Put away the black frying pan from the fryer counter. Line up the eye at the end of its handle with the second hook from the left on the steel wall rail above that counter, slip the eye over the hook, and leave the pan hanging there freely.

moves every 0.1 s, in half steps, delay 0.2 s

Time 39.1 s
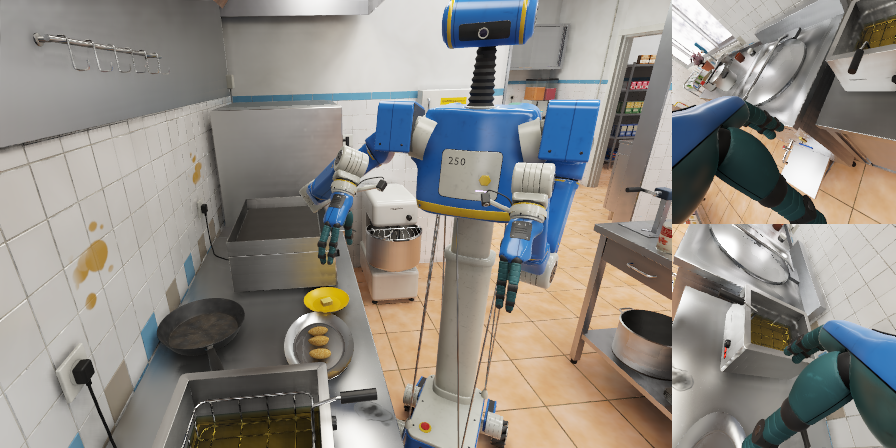C521 R500598453500600500453500411096t515488623i521606624m504606625e484589543 L583598404500600500547500588096t515512623i521394624m504394625e627616460

B503487536
B504483549
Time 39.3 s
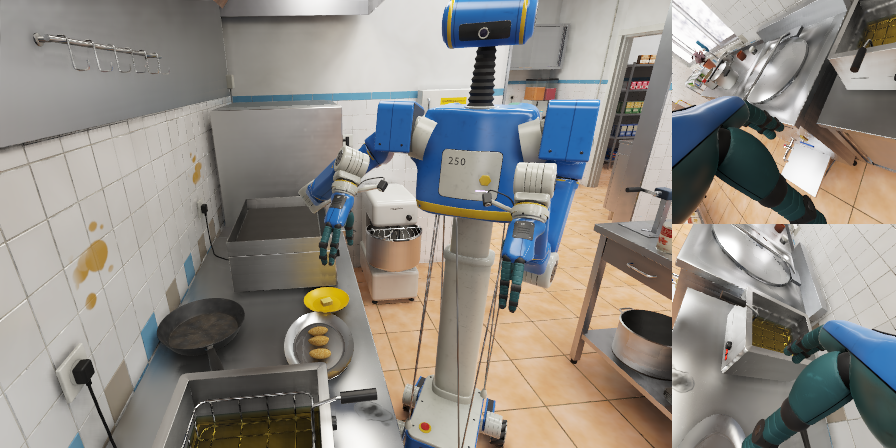C521 R501598451500600500455500411096t515488623i521606624m504606625e483589542 L584598404500600500545500589096t515512623i521394624m504394625e627616460

B505479560
B506476569
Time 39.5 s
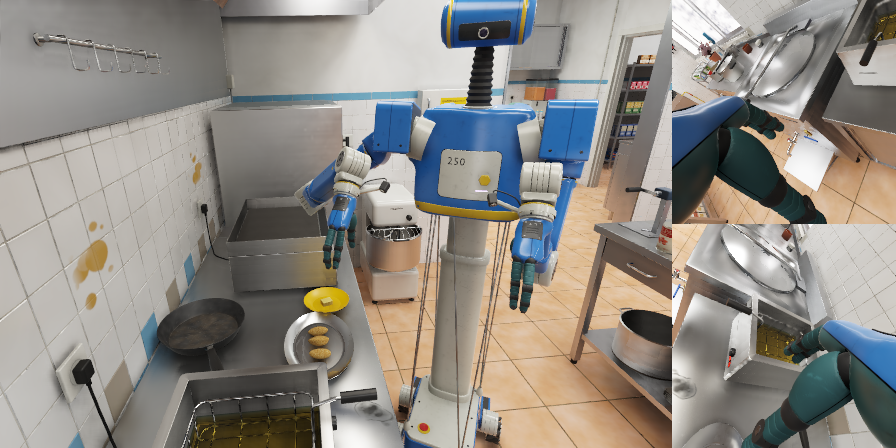C521 R503598446500600500460500408096t515488623i521606624m504606625e480589536 L589598404500600500540500592096t515512623i521394624m504394625e628616462

B506475574
B507474576
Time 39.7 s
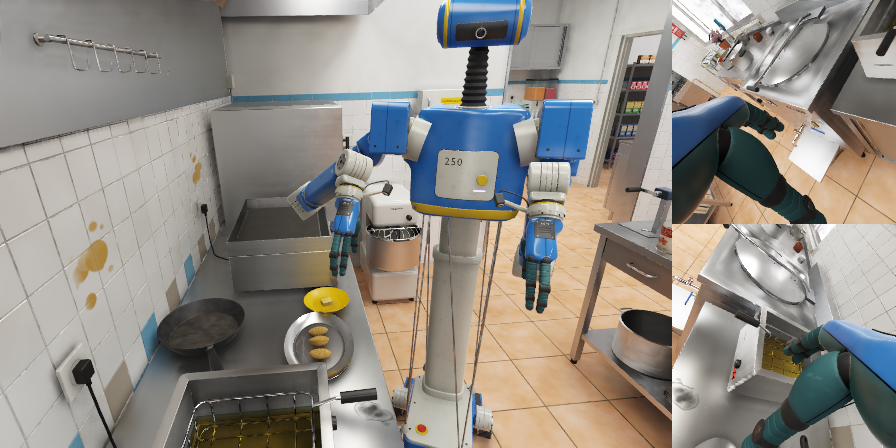C521 R506598438500600500469500405096t515488623i521606624m504606625e475589526 L595598404500600500531500595096t515512623i521394624m504394625e629616465

B507474576
B506476572
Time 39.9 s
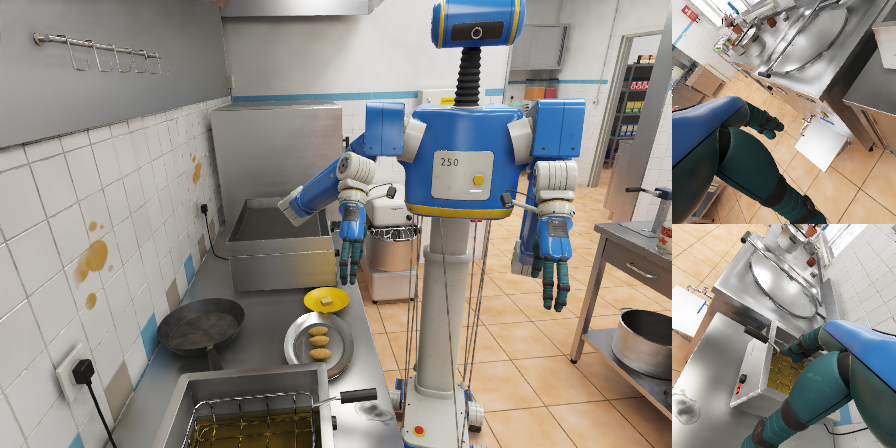C521 R510598429500600500480500402096t515488623i521606624m504606625e470589514 L602598405500600500520500598096t515512623i521394624m504394625e630616469

B506478567
B505481556
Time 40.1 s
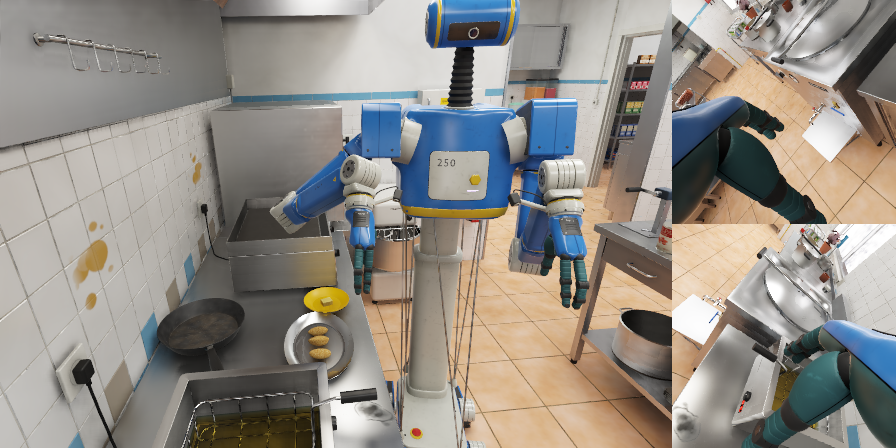C521 R515598420500600500491500400096t515488623i521606624m504606625e467589500 L610598407500600500509500600096t515512623i521394624m504394625e630616474

B504485545
B502490531
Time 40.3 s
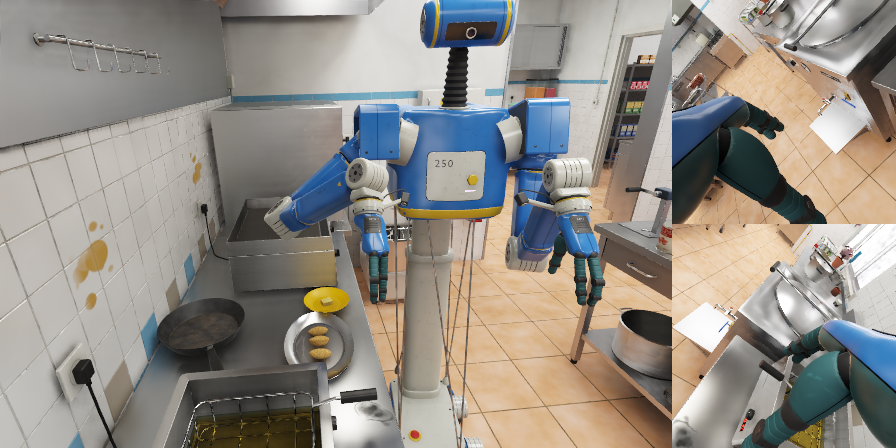C521 R521598413500600500500500400096t515488623i521606624m504606625e465589488 L616598409500600500500500600096t515512623i521394624m504394625e630616478

B501494516
hold
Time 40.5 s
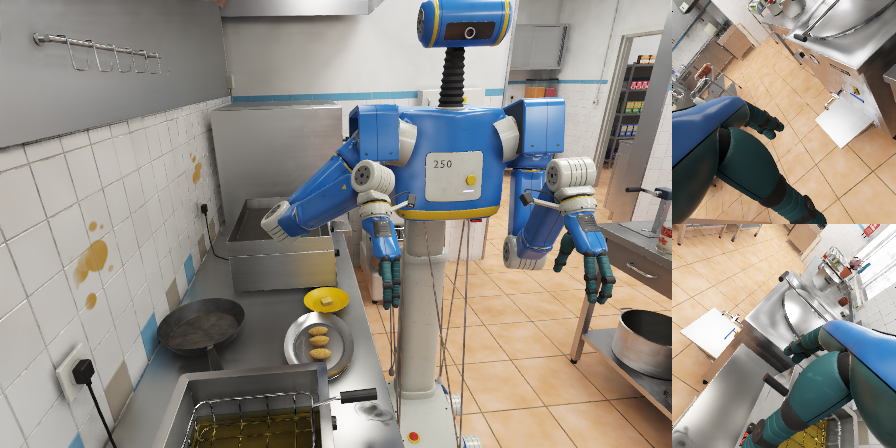C521 R525598409500600500506500400096t515488623i521606624m504606625e465589479 L620598410500600500494500600096t515512623i521394624m504394625e630616480

hold
R503496503
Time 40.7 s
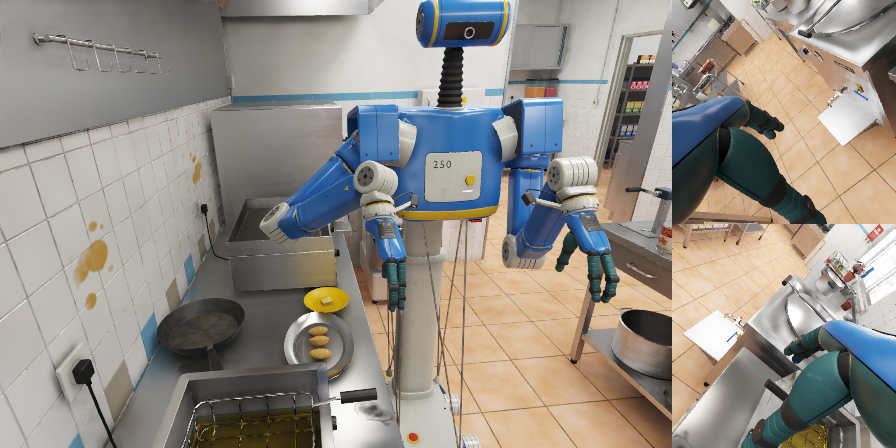C521 R526598408500600500508500400096t515488623i521606624m504606625e465589475 L622598411500600500492500600096t515512623i521394624m504394625e630616482

hold
hold
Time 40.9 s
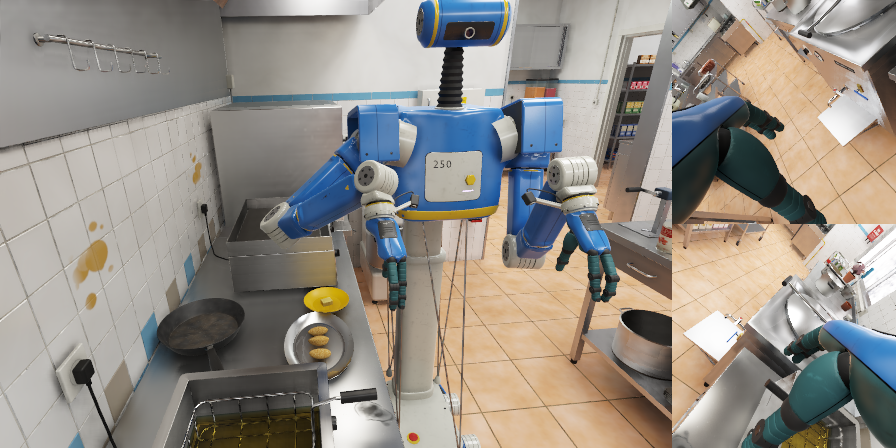C521 R526598408500600500508500400096t515488623i521606624m504606625e465589475 L622598411500600500492500600096t515512623i521394624m504394625e630616482

hold
hold
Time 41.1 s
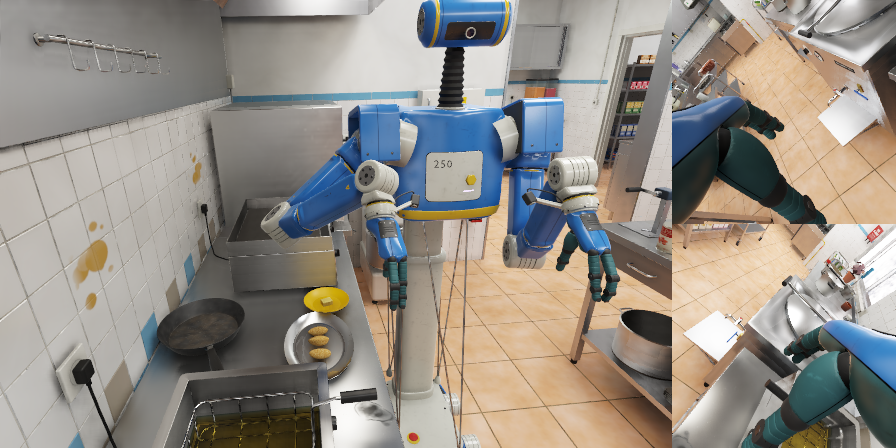C521 R527598408500600500508500400096t515488623i521606624m504606625e465589475 L622598411500600500492500600096t515512623i521394624m504394625e630616482

hold
hold
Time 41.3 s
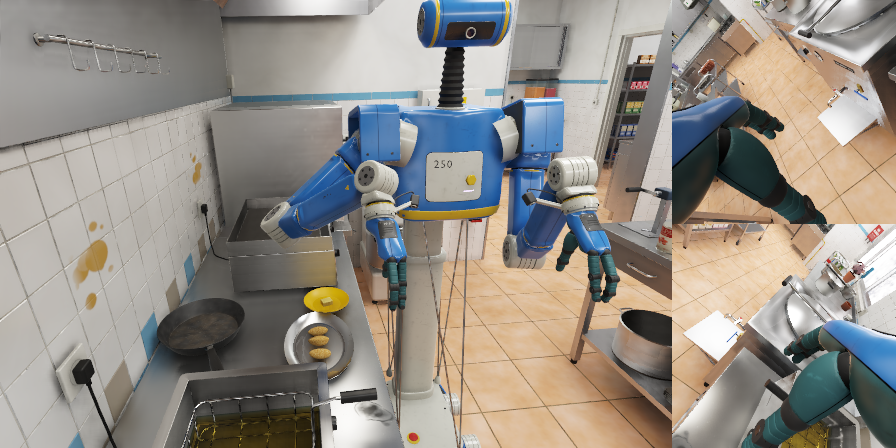C521 R526598408500600500508500400096t515488623i521606624m504606625e464589475 L622598411500600500492500600096t515512623i521394624m504394625e630616481

hold
Rt507504501i500503499m500501500
Rt537527501i501509496m500509499
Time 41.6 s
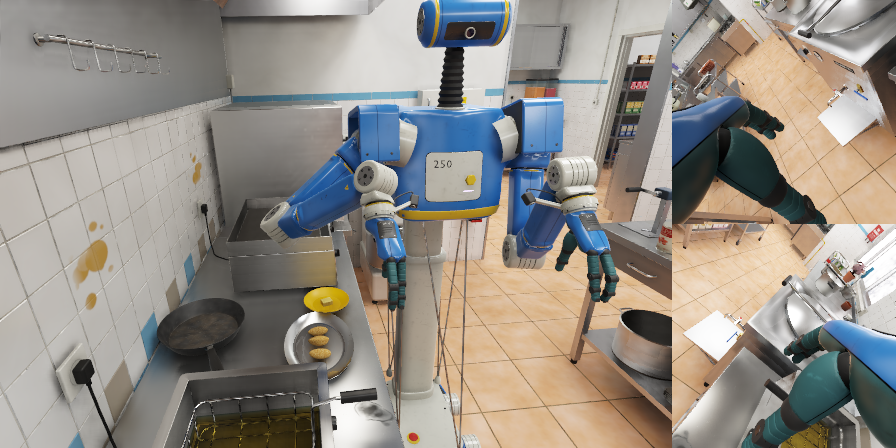C521 R526598408500600500508500400096t515488623i521606624m504606625e464589475 L622598411500600500492500600096t515512623i521394624m504394625e630616481

Rt558557487i503525486m500522495
Rt550582467i505530479m500539482
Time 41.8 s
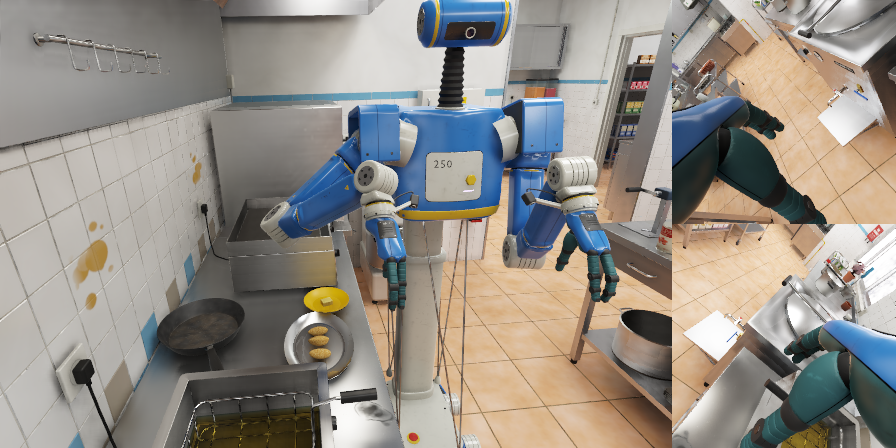C521 R526598408500600500508500400096t519490624i521607624m504607625e464589475 L622598411500600500492500600096t515512623i521394624m504394625e630616481

Rt511588453i504528478m500535479
Rt486562463i503516484m500522484
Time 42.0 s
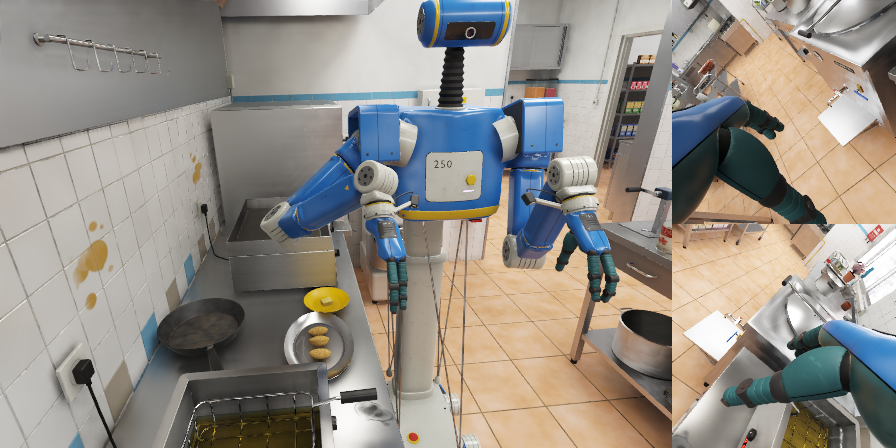C521 R526598408500600500508500400082t564524619i523621617m504622623e464589475 L622598411500600500492500600096t515512623i521394624m504394625e630616481

Rt480533480i501505494
Rt489510494m501501499
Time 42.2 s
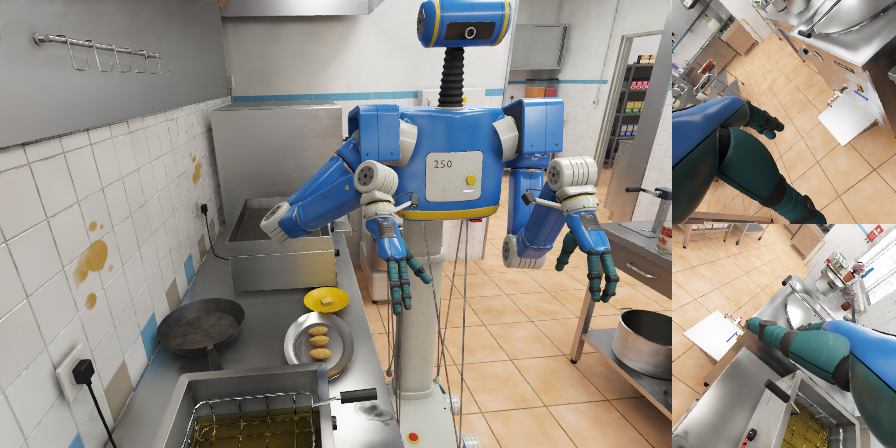C521 R526598408500600500508500400046t576582587i526638604m504647607e464589475 L622598411500600500492500600096t515512623i521394624m504394625e630616481

Rt495503499i499481510m501488509
Rt501498502i498460510m501463516
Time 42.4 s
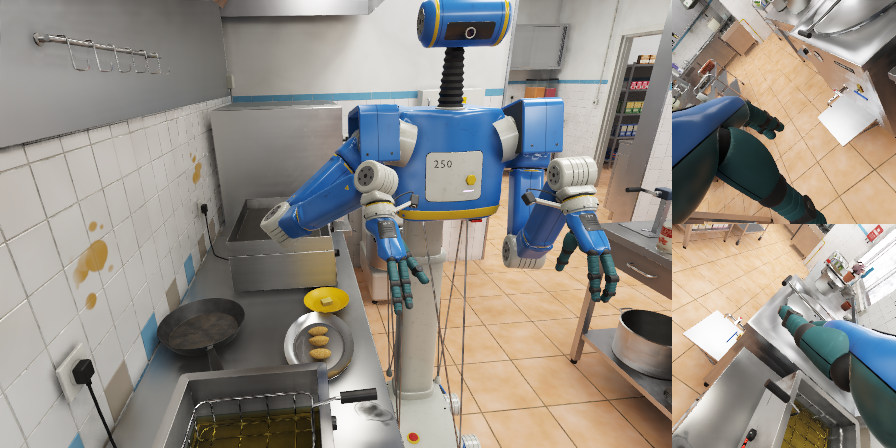C521 R526598408500600500508500400030t562600576i526639603m504652604e464589475 L622598411500600500492500600096t515512623i521394624m504394625e630616481

Rt504495503i497449501m500446509
Rt505495503i498462492m500451500
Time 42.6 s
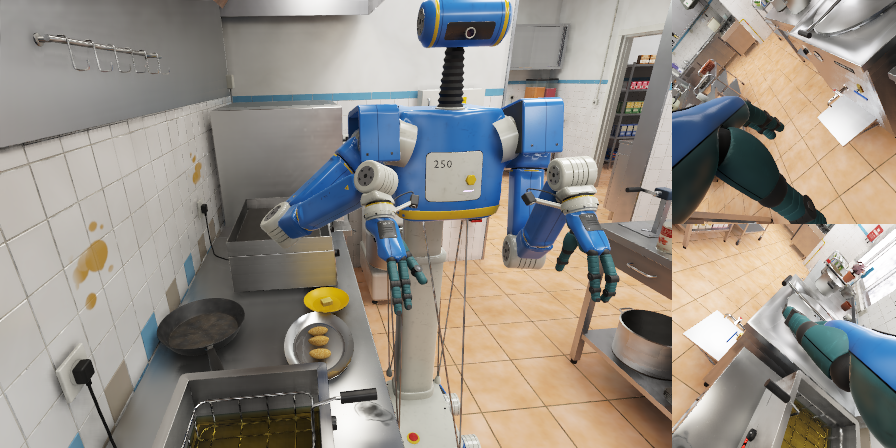C521 R526598408500600500508500400020t559601576i525628610m505644610e464589475 L622598411500600500492500600096t515512623i521394624m504394625e630616481

Rm500469492
Ri500494496
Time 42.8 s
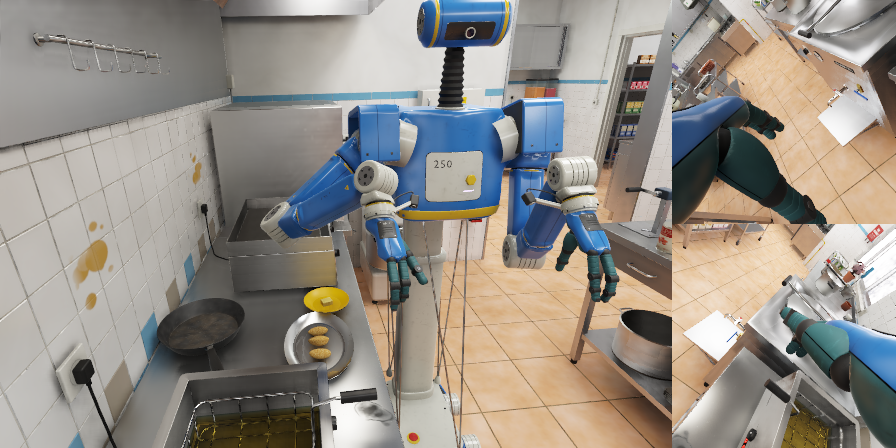C521 R526598408500600500508500400000t562598578i523592611m505605618e464589475 L622598411500600500492500600096t515512623i521394624m504394625e630616481

hold
hold
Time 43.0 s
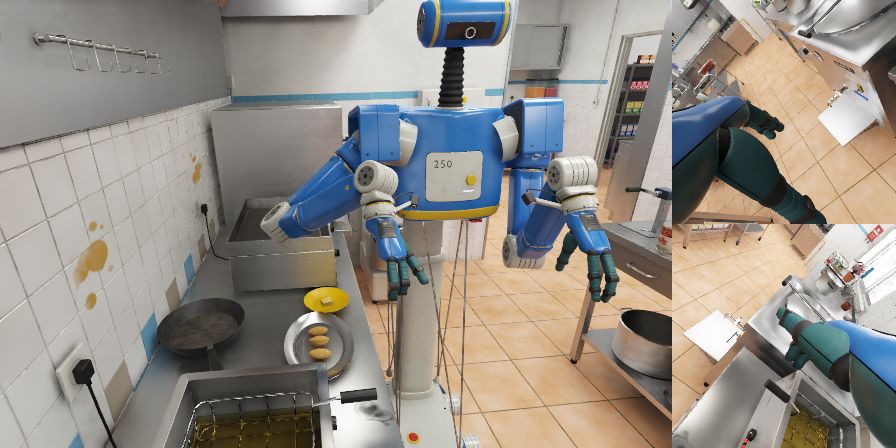C521 R526598408500600500508500400000t564596579i523581606m505587613e464589475 L622598411500600500492500600096t515512623i521394624m504394625e630616481

R487496500498504499500
R466496496499510498500
R438498492497518495500
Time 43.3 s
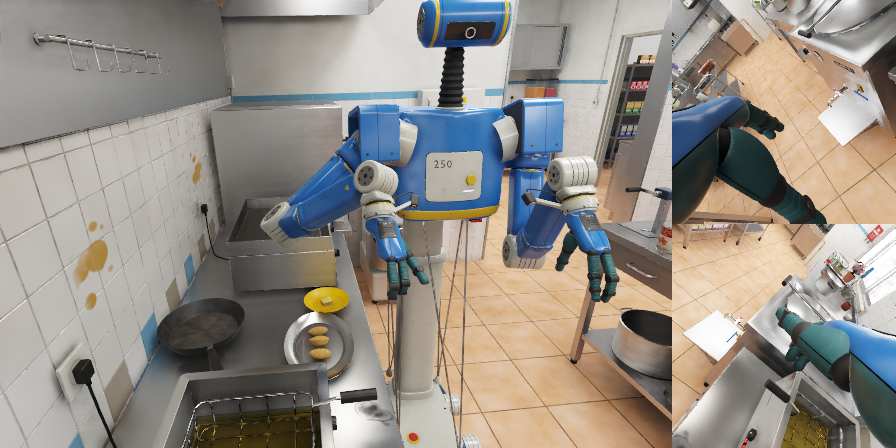C521 R526598408500600500508500400000t564596579i523581605m505584611e464589475 L622598411500600500492500600096t515512623i521394624m504394625e630616481

R417498490495526494500
R400502493495530494500
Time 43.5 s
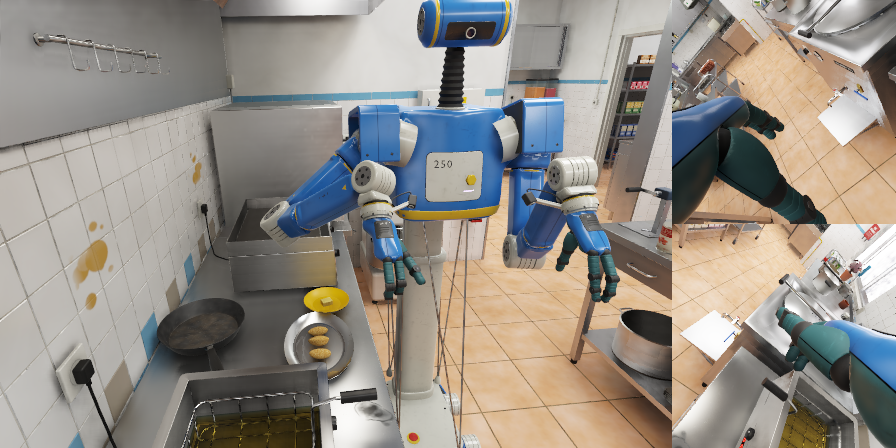C521 R524598407501600500505500400000t565596579i523581605m505584611e463589477 L622598411500600500492500600096t515512623i521394624m504394625e630616481

R387504496494532492500
R380508502494534492500
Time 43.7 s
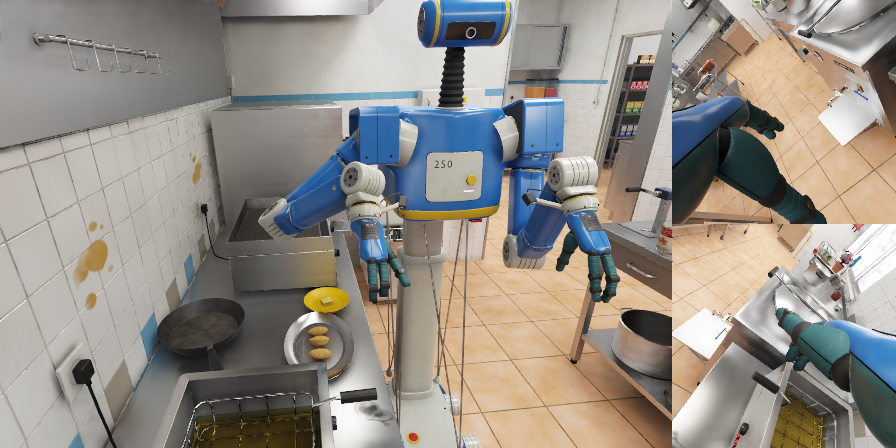C521 R516598406503600498497498400000t565596579i523581605m505584611e461589483 L622598411500600500492500600096t515512623i521394624m504394625e630616481

R379512508492534493500
R381518515491534495500
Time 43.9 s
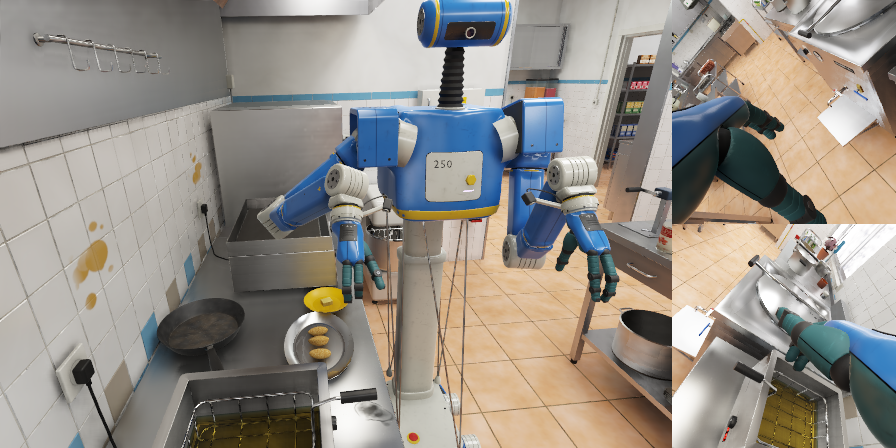C521 R505599405505600496487497401000t565596579i523581605m505584611e459588490 L622598411500600500492500600096t515512623i521394624m504394625e630616481

R384522520491532495500
R386526527491532495500
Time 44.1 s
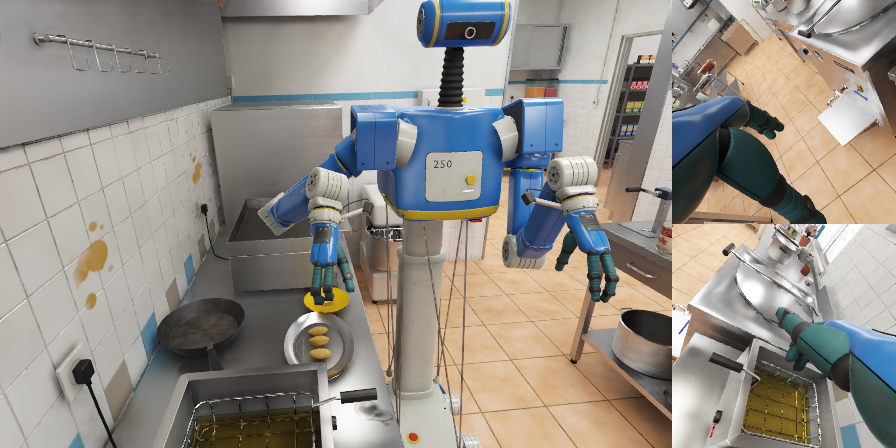C521 R493600406508599493475495403000t565596579i523581605m505584611e459589499 L621598411500600500492500600096t515512623i521394624m504394625e630616481

R386530533490532497500
R390534541490530497500
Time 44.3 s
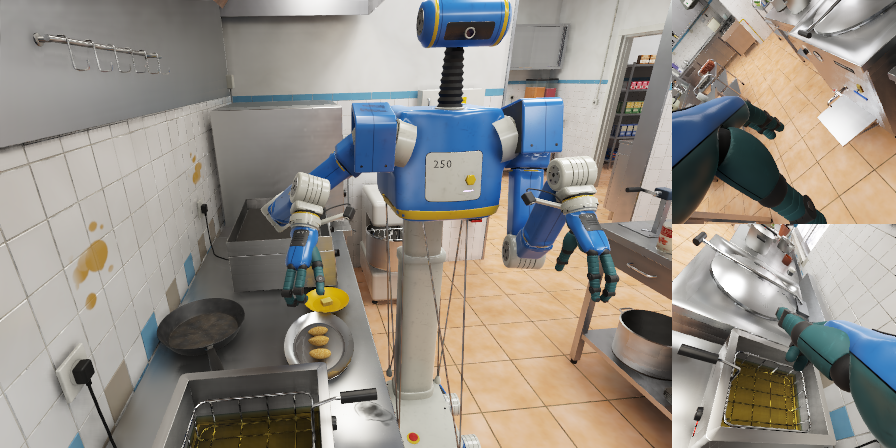C521 R482602407509599489465493407000t565596579i523581605m505584611e459590507 L622598411500600500492500600096t515512623i521394624m504394625e630616481

R395538546492530498500
R398542549490528497500
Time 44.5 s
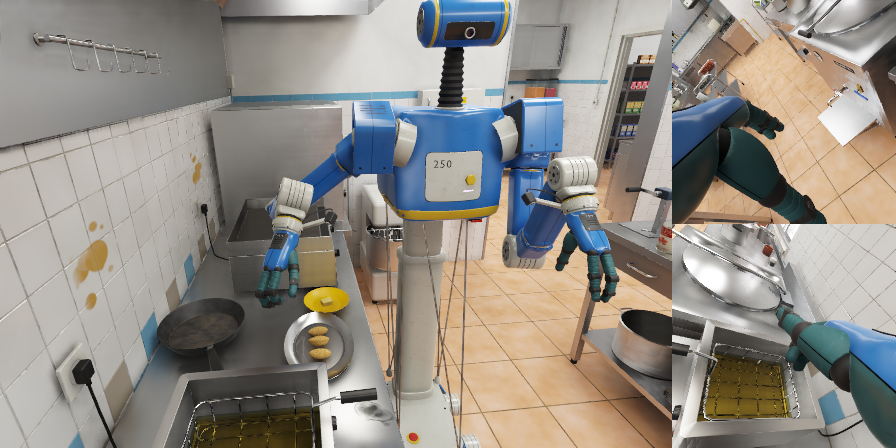C521 R470605410509598485455491411000t565596579i523581605m505584611e461592515 L622598411500600500492500600096t515512623i521394624m504394625e630616481

R401546552490528499500
R406552556490526499500
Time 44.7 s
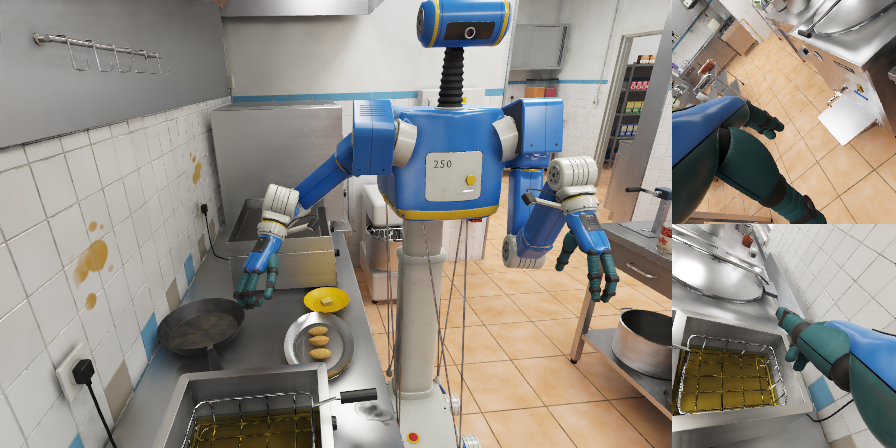C521 R460609414509598482446489416000t565596579i523581605m505584611e464593522 L622598411500600500492500600096t515512623i521394624m504394625e630616481

R410554559490526499500
R415560562490526499500
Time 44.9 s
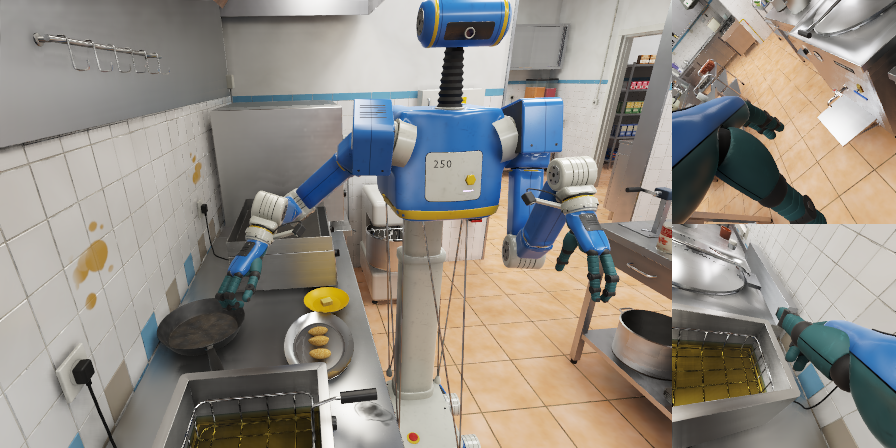C521 R450614418508597478439487422000t565596579i523581605m505584611e468595528 L622598411500600500492500600096t515512623i521394624m504394625e630616481

R419562564490524499500
R423568565489522501500
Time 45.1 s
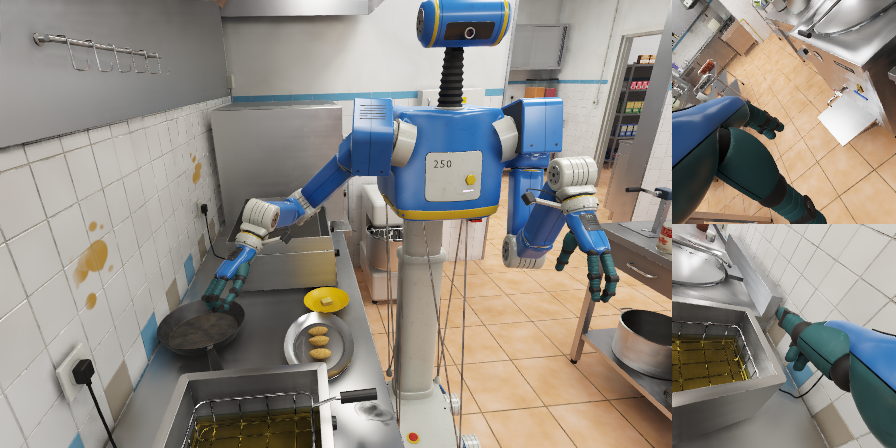C521 R440620424507596474432485428000t565596579i523581605m505584611e472596533 L622598411500600500492500600096t515512623i521394624m504394625e630616481

R426570566489522501500
R433576566491520502500
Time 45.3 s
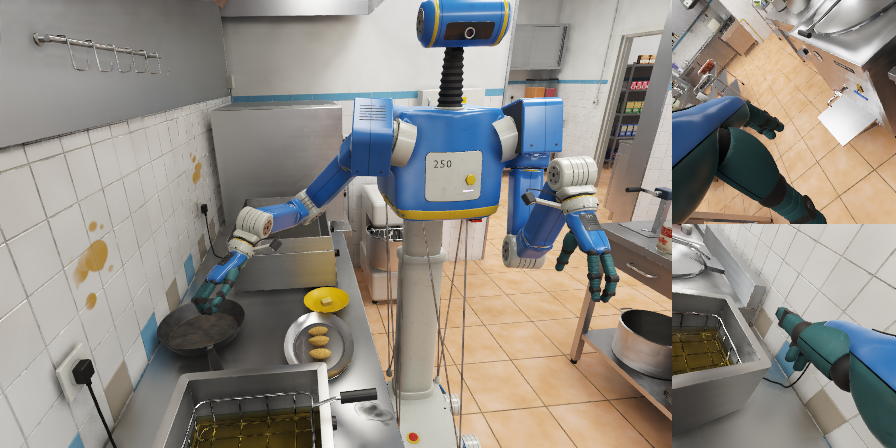C521 R432626429505595470426484435000t565596579i523581605m505584611e476598538 L622598411500600500492500600096t515512623i521394624m504394625e630616481

R436580567491520502500
R441584564491518503500
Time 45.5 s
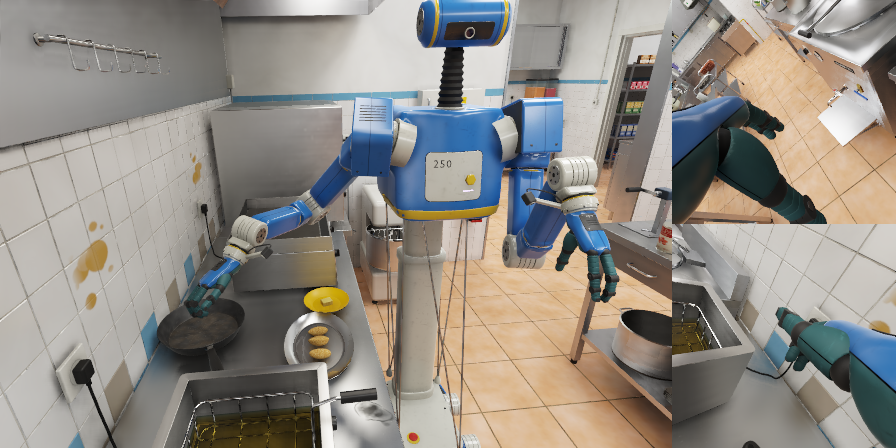C521 R425633435503594467422481441000t565596579i523581605m505584611e480599540 L622598411500600500492500600096t515512623i521394624m504394625e630616481

R444588563489518503500
R450592556489514503500
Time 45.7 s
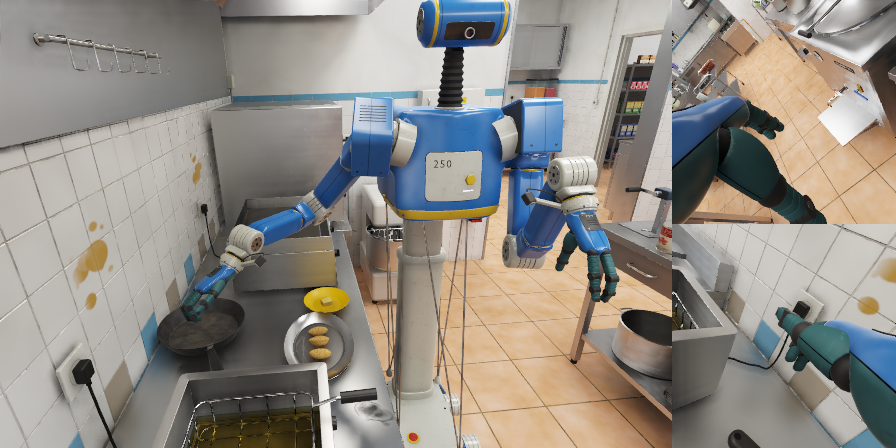C521 R418641441500593464418480446000t565596579i523581605m505584611e483600542 L622598411500600500492500600096t515512623i521394624m504394625e630616481

R456594552491512503500
R463586539493510502500
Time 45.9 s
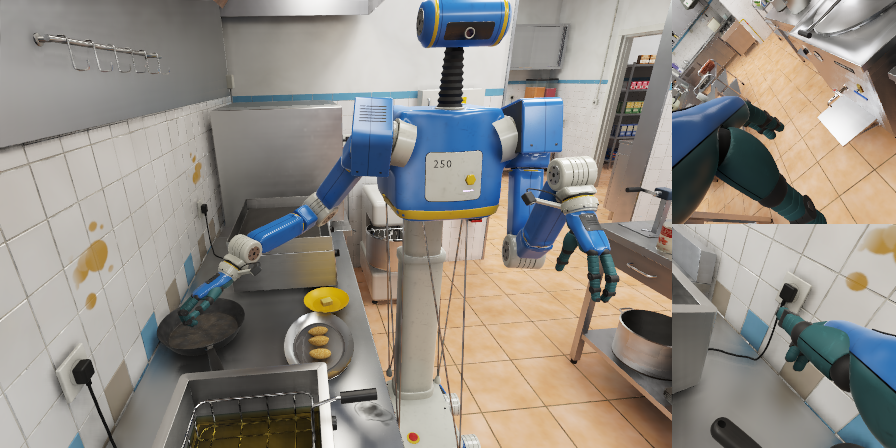C521 R412649447497592461415477452000t565596579i523581605m505584611e486601543 L622598411500600500492500600096t515512623i521394624m504394625e630616481

R473578529493508502500
R479566521493506502500
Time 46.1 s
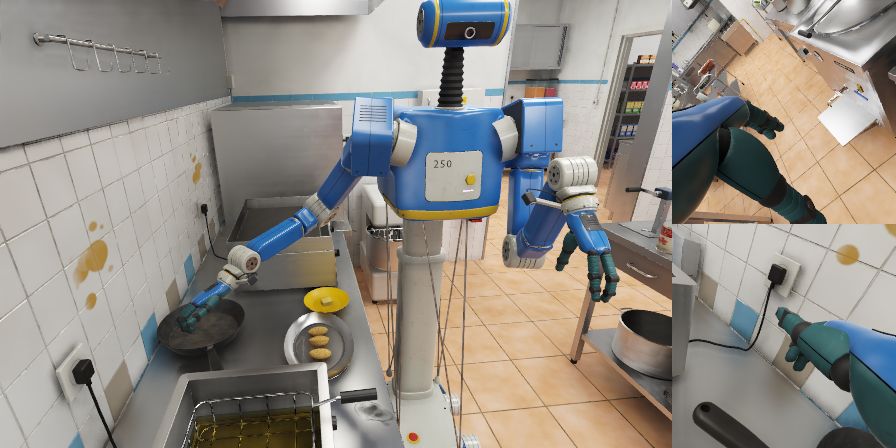C521 R408659452495590458414475456000t565596579i523581605m505584611e486602542 L622598411500600500492500600096t515512623i521394624m504394625e630616481

R484552518495504503500
R490532512
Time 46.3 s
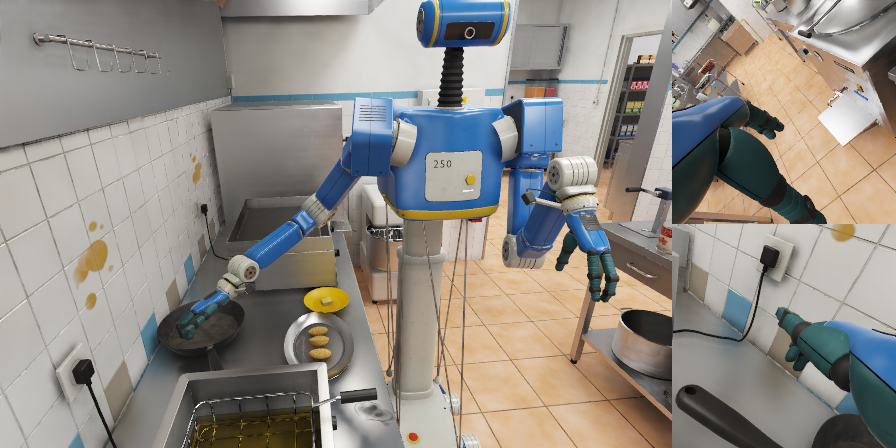C521 R404667455494589456413474459000t565596579i523581605m505584611e484602541 L622598411500600500492500600096t515512623i521394624m504394625e630616481

R496514507
hold
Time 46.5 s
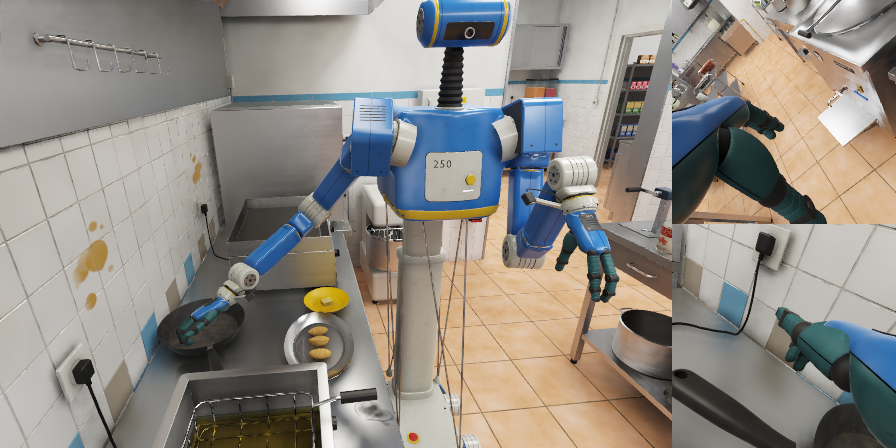C521 R403673456492588454412472461000t565596579i523581605m505584611e482601539 L621598411500600500492500600096t515512623i521394624m504394625e630616481

hold
hold
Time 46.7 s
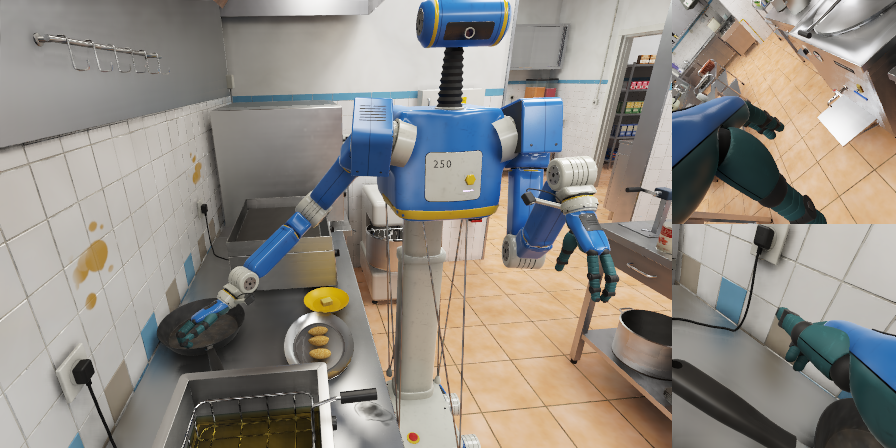C521 R402675457492588454412472461000t565596579i523581605m505584611e480600538 L621598411500600500492500600096t515512623i521394624m504394625e630616481

hold
hold
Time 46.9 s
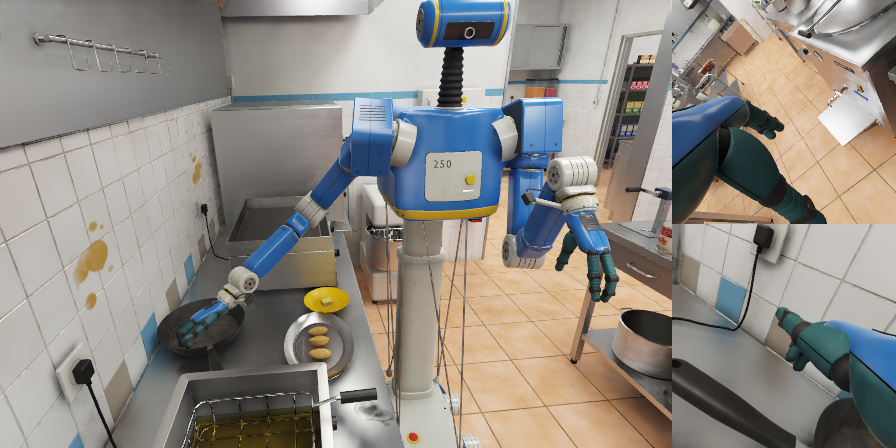C521 R402675457492588454412472461000t565596579i523581605m505584611e480600538 L622598411500600500492500600096t515512623i521394624m504394625e630616481

R503494503
R503492503
hold
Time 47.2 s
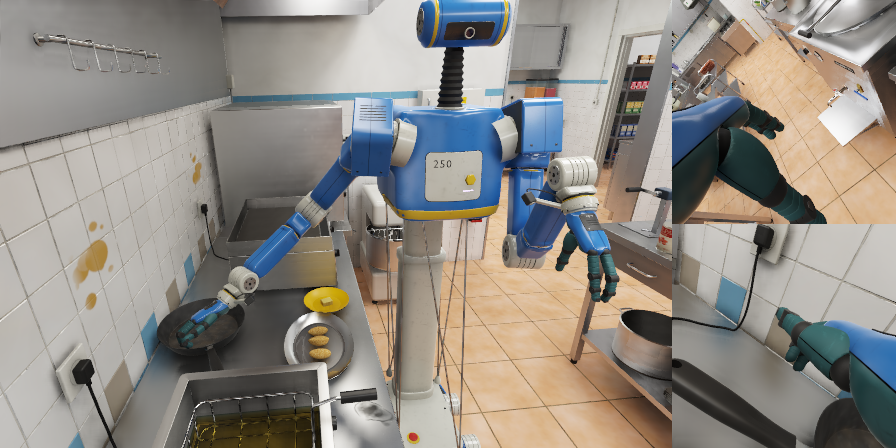C521 R402675457492588454412472461000t565596579i523581605m505584611e480600538 L622598411500600500492500600096t515512623i521394624m504394625e630616481

hold
hold
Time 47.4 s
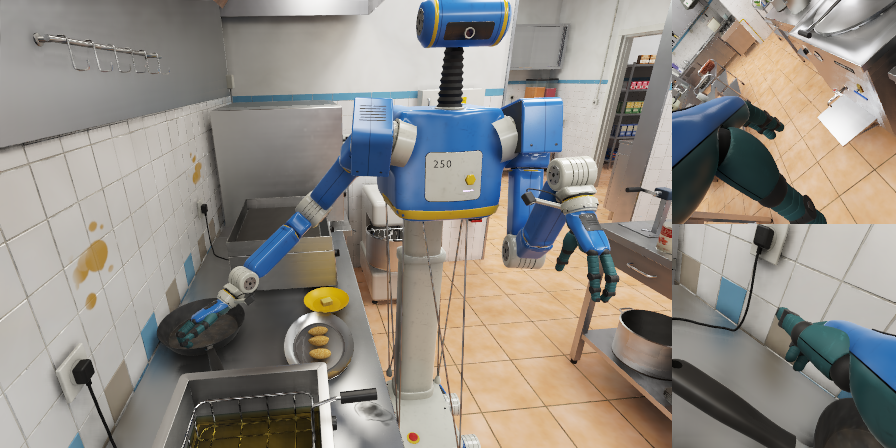C521 R402675457492588454412472461000t565596579i523581605m505584611e480600539 L622598411500600500492500600096t515512623i521394624m504394625e630616481

R508512500498500499500
R513528500
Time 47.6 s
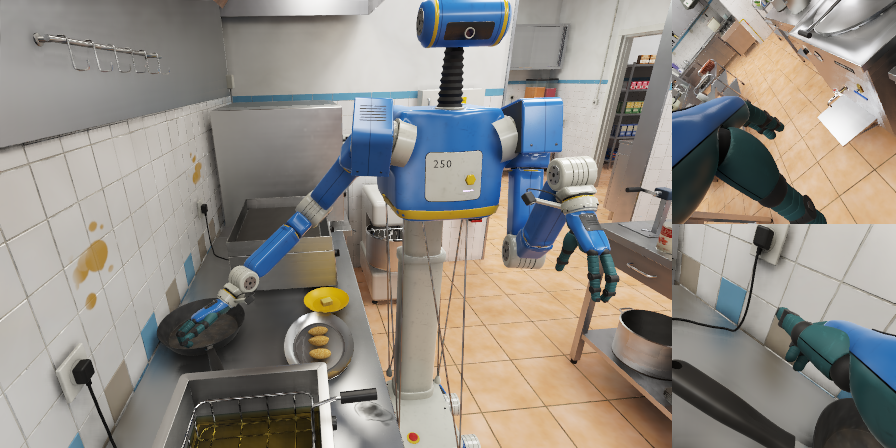C521 R402675457492588454412472461000t565596579i523581605m505584611e480600539 L622598411500600500492500600096t515512623i521394624m504394625e630616481

R520544497
R522552496
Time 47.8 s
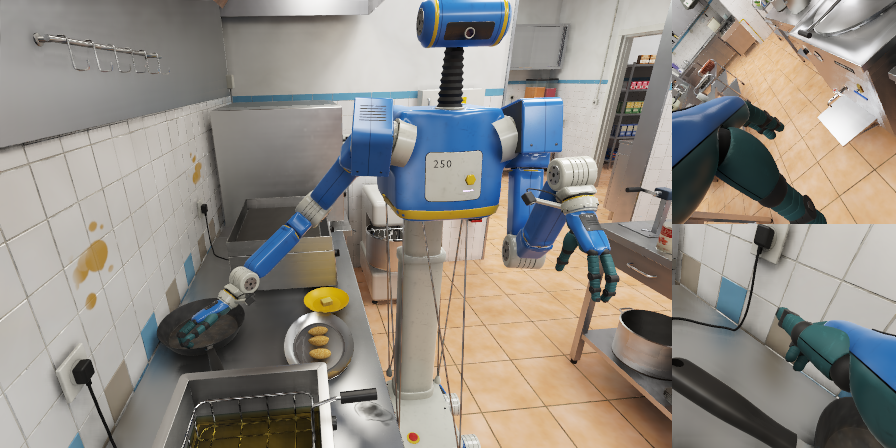C521 R403676457492588454412472461000t565596579i523581605m505584611e480600539 L622598411500600500492500600096t515512623i521394624m504394625e630616481

R526558495
R528558496
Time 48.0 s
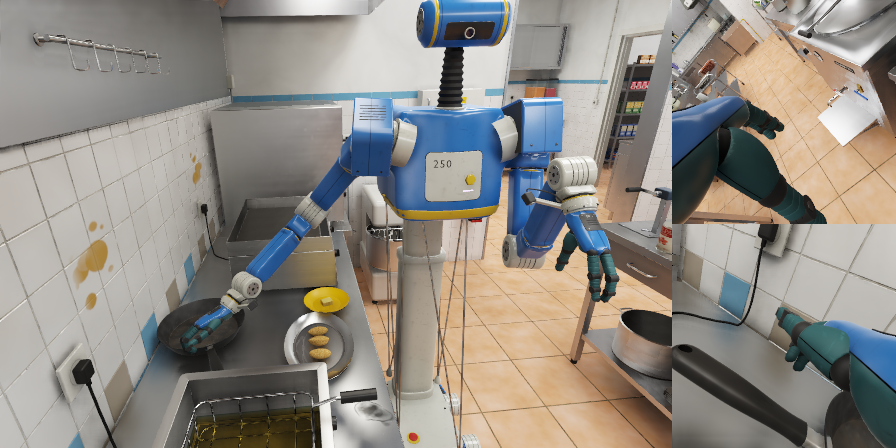C521 R404681457492588453412472462000t565596579i523581605m505584611e480601537 L622598411500600500492500600096t515512623i521394624m504394625e630616481

R528550496
R524540495
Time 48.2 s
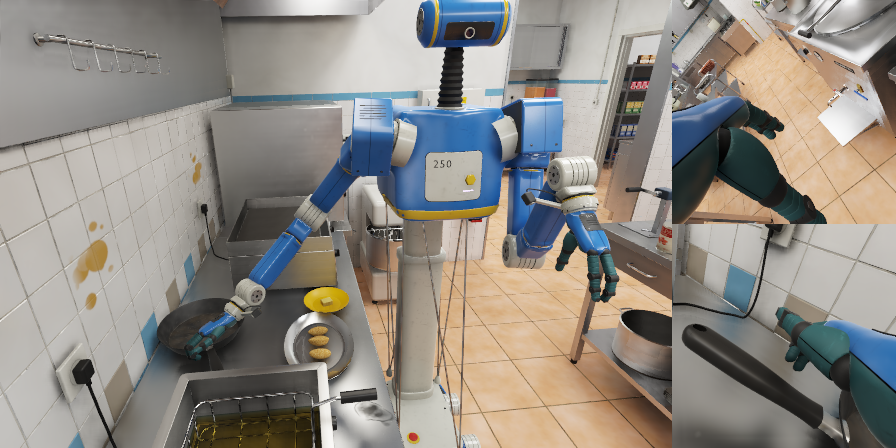C521 R407687456492588453412472462000t565596579i523581605m505584611e480602534 L622598411500600500492500600096t515512623i521394624m504394625e630616481

R520530496
R515522498
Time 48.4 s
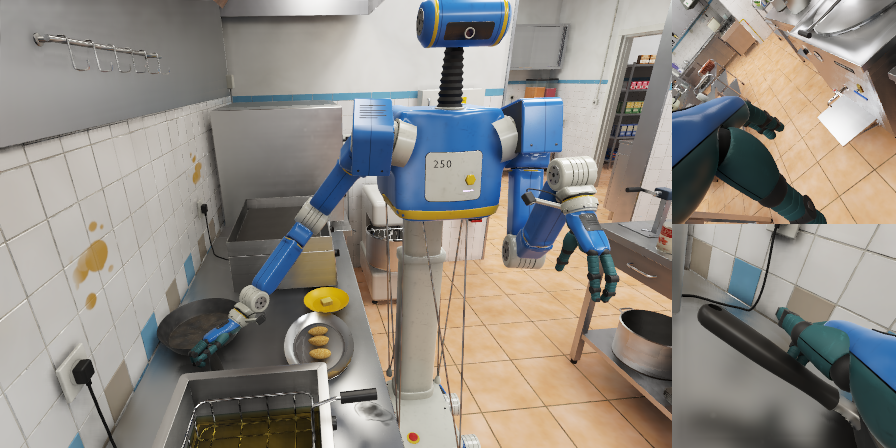C521 R409692456492588453412472462000t565596579i523581605m505584611e480604531 L622598411500600500492500600096t515512623i521394624m504394625e630616481

R510512501
hold
